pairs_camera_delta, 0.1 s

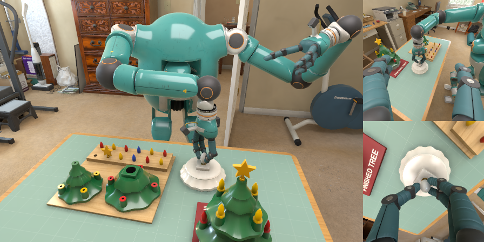R 75 115 772, 1 88 48, -46 -43 78, 12, tips 0 -14 145, 12 16 147, -12 15 146. L 312 -180 732, -88 47 -4, -27 -43 86, 126, tips 0 75 145, 12 -74 147, -12 -74 147. Base. Camera 553, 1 -88 -48

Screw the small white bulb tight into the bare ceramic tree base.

R: position x=-1 y=+0 z=+0 rotation rx=+0.4 ry=+22.3 rz=+12.6 grip=-12 thumb thumb_x=+0 thumb_y=+10 thumb_z=-4 index index_x=+0 index_y=-9 index_z=-3 middle middle_x=+0 middle_y=-8 middle_z=-2 | L: position x=+0 y=+0 z=+0
